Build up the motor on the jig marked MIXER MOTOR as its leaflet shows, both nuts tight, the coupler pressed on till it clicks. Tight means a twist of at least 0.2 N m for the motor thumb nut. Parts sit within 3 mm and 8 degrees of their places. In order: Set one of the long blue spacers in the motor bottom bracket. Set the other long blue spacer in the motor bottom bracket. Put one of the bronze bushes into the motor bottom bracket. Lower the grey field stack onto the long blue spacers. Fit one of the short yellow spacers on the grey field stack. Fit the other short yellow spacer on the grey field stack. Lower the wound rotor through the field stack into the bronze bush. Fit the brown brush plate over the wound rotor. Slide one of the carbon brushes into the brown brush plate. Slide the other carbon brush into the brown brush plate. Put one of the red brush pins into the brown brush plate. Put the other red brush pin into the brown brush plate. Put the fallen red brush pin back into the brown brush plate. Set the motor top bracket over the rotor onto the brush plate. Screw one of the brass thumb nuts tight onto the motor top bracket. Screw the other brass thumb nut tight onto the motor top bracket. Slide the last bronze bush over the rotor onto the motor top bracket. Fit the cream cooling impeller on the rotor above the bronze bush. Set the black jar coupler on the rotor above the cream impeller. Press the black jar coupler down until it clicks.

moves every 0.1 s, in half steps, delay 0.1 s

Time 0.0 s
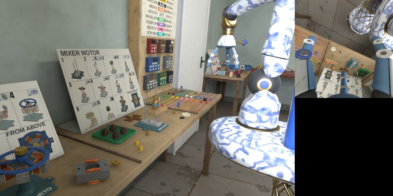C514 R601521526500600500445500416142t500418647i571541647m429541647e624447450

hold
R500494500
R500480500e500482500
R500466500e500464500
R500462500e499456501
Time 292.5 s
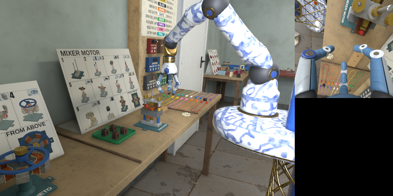C514 R532559528501600500425501566056t500464646i531518646m469518646e562462459

R568548563502470499500
R568548563500470500500e497506564
R568548563501470502500e498508568
R569548560501470502500e502510570
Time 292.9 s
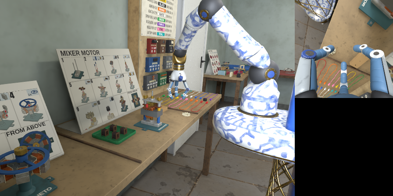C514 R545568539501600500414501550056t500464646i531518646m469518646e561462472

R567550559500470500500e503516574
R559556555500472500500e502522573
R549558545500474500500
R530552527500482500500
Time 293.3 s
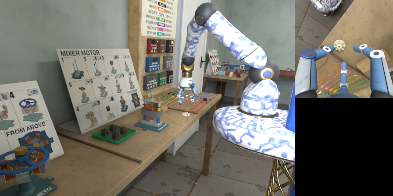C514 R560581553500600500404500529056t500464646i531518646m469518646e562466488

R514542512500488500500
R505524503
hold
R500500500
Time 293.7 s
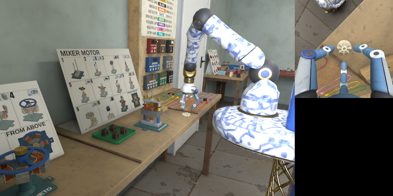C514 R563589555500600499402500521056t500464646i531518646m469518646e562470496

hold
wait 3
R497512500501492502500
R497526500501484502500
R497534500500486500500
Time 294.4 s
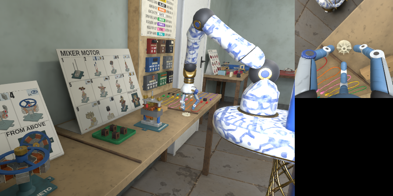C514 R563590555500600500402500519056t500464646i531518646m469518646e562470497

R500532500
R500524500500498500500
R500516500
R500510500
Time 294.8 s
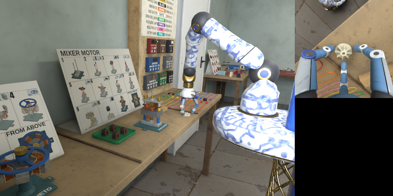C514 R562596555500600500401500513056t500464646i531518646m469518646e561473500

hold
hold
hold
Rt500504500i496498500m504498500
hold
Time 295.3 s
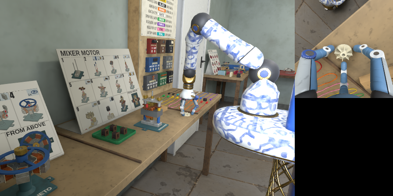C514 R562597555500600500401500513056t500464646i531518646m469518646e561474501

Rt500504500i496498500m504498500
Rt500504500i496498500m504498500
Rt500504500i496498500m504498500
Rt500504500i496498500m504498500
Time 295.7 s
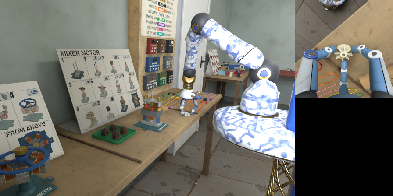C514 R562597555500600500401500513045t500469646i527515646m473515646e561474501

Rt500504500i496498500m504498500
Rt500504500i496498500m504498500
Rt500504500i496497500m504498500
Rt500504500i500499500m504498500
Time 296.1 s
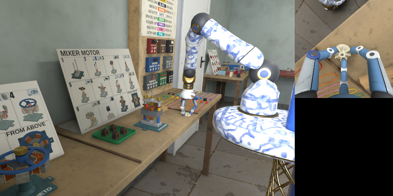C514 R562597555500600500401500513037t500473646i523514647m477513646e561474501

Rt500505500i501500500m504497500
Rt500501499i498498499m501499499
Rt500505498i492495497m506496497
R500500500t500509496i487492495m511493495
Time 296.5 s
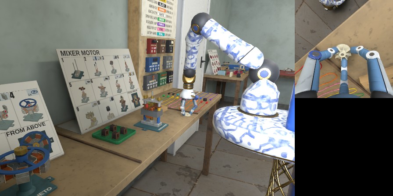C514 R562597555500600500401500513035t500475647i523514647m480513647e561474501

Rt500512495i485491493m513492493
Rm509494495
Rt500507497i492494496m503497498
hold
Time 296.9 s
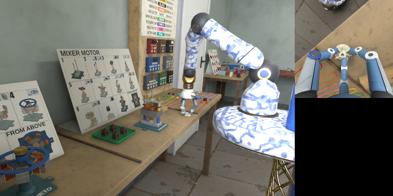C514 R562597555500600500401500513027t500475646i519513646m487509643e561474501

Ri493494497
hold
hold
R499476498e499490483
R494450492
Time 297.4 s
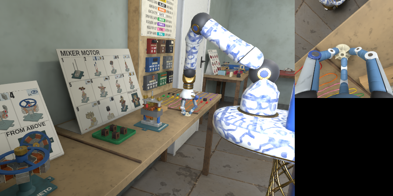C514 R562597555500600500401500513025t500477645i519513646m486509643e561474501

R478434479
R461428464t500507498i492493496m504497499
R447428453t500508497i490492495m505496498
R441432445t500509497i489492494m506496497e504468425
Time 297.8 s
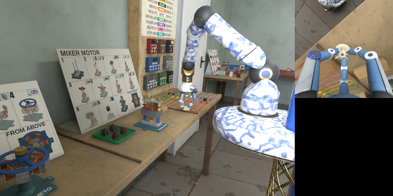C514 R559587552499600500401499513025t500477645i519513646m486509643e562467491

R437436443e505474427
R437438443e510478433
R437440443500502500500m506496497e514480440
R437440443e515482445
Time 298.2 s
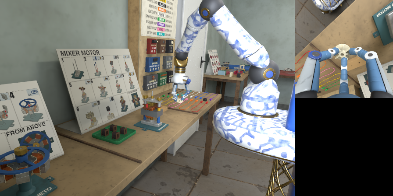C514 R545571539500600500401500513024t500477646i519513646m487508643e564460476

R435438442e514484450
R435438442e513488456
R435438442498500501500e513490462
R438438442e511494466
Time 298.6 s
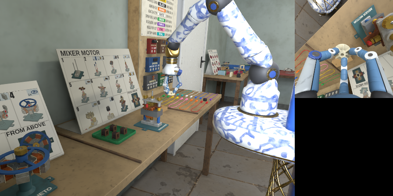C514 R531557527500600501401500514024t500477646i519513646m487508643e567457464

R438440442
R437442443
R437454443
R442470447
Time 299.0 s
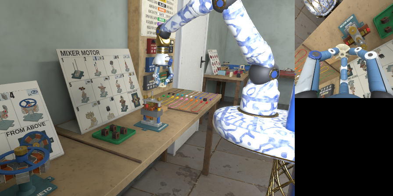C514 R517544515500600501401500514024t500477646i519513646m487508643e569456457

R463502466498500501500
R484526487t500507497i490492495m504497498
R496524498t500506498i492493496m503497499e488512494
Rt500505498i493494496m502498499e493506495
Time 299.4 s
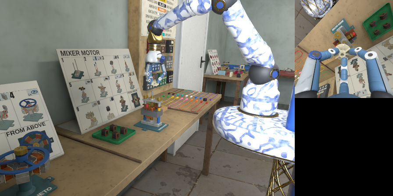C514 R509543507500600500401500514024t500477646i519513646m487508643e567458455

hold
R500500500
hold
R500500500
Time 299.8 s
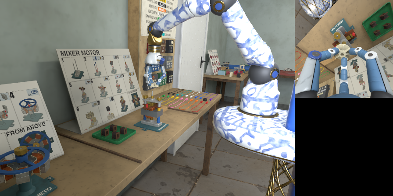C514 R509545507499600500401499514025t500477646i519513646m486509644e566459454

hold
hold
R500502500499500498500
R497506500495500497500
R496510501492500493500
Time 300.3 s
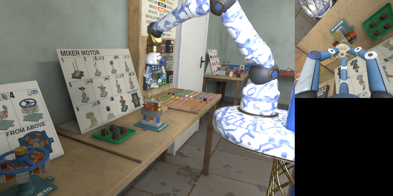C514 R509545507500600499401500514025t500477646i519513646m486509644e566459454

R496510501492500493500
R497512500493500495500
R497510500
R497510500
